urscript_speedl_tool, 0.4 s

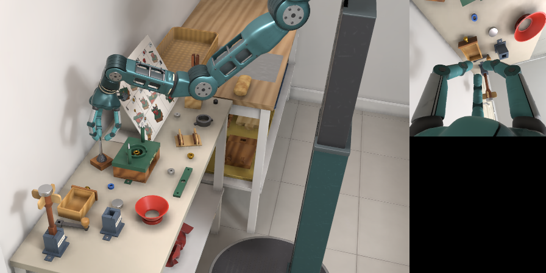R -295 1002 1388, -13 93 -35, 44 -27 -86, 23, tips 0 -20 152, 17 10 152, -17 10 152. Base. Camera 1229, 2 58 81, 100 -4 0

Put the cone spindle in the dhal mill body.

speedl(in_tool([0.011, -0.191, -0.136, 0.37, 0.47, -0.48]), a=5)
rq_move(214)
set_thumb([0.000, 0.000, 0.000])
set_index([0.000, 0.000, 0.000])
set_middle([0.000, 0.000, 0.000])
set_base([0.000, 0.000, 0.000])
